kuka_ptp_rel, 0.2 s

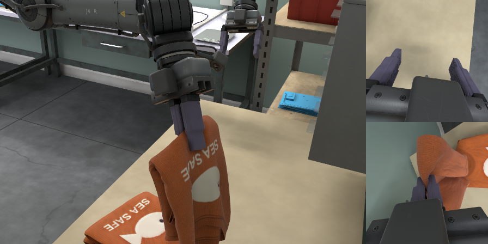R joints 67 7 -1 35 48 -64 53, 775 -465 1043, 42 -42 -80, -82 20 -54, 8. L joints 93 29 -108 60 -42 38 42, 677 132 998, 13 -65 -75, -98 1 -18, 90. Torso joints 433. Base. Camera 964 -964 1366, -34 81 -47, 92 40 4

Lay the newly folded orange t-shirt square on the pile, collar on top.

R: PTP_REL {A1 0.23, A2 -0.17, A3 1.18, A4 -1.47, A5 -2.15, A6 2.25, A7 1.77}
R: GRIP(4.0)
